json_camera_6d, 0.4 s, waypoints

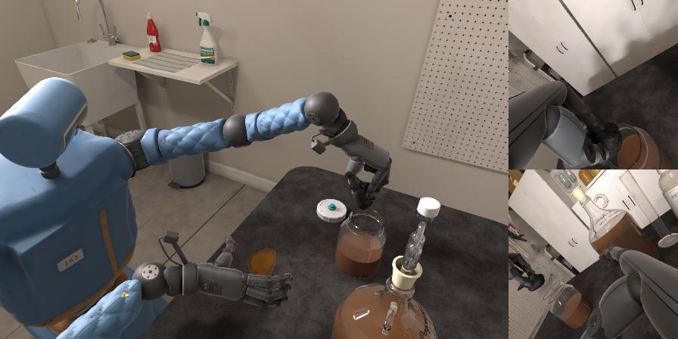R 12 186 720, 68 -28 68, 73 38 -57, 96, tips 17 -37 106, 32 130 106, 6 131 107, -20 131 104. L 261 49 774, 13 83 54, -95 -6 32, 13, tips 15 -18 124, 23 -47 123, 6 -49 126, -14 -43 56. Camera 722, -2 -82 -57
{"right": {"position": [0.012, 0.186, 0.720], "rotation": [0.104, -0.881, -0.462, 0.725, 0.385, -0.571], "gripper": 0.096, "thumb": [0.017, -0.037, 0.106], "index": [0.032, 0.130, 0.106], "middle": [0.006, 0.131, 0.107], "ring": [-0.020, 0.131, 0.104]}, "left": {"position": [0.261, 0.049, 0.774], "rotation": [-0.295, 0.553, -0.780, -0.946, -0.055, 0.318], "gripper": 0.013, "thumb": [0.015, -0.018, 0.124], "index": [0.023, -0.047, 0.123], "middle": [0.006, -0.049, 0.126], "ring": [-0.014, -0.043, 0.056]}}

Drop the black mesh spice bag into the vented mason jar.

{"right": {"position": [0.011, 0.186, 0.720], "rotation": [0.103, -0.881, -0.461, 0.726, 0.384, -0.571], "gripper": 0.096, "thumb": [0.017, -0.037, 0.106], "index": [0.032, 0.130, 0.107], "middle": [0.006, 0.131, 0.107], "ring": [-0.021, 0.131, 0.104]}, "left": {"position": [0.277, 0.056, 0.768], "rotation": [-0.294, 0.557, -0.777, -0.943, -0.038, 0.329], "gripper": 0.000, "thumb": [0.018, -0.037, 0.120], "index": [0.023, -0.042, 0.121], "middle": [0.006, -0.041, 0.121], "ring": [-0.013, -0.042, 0.057]}}
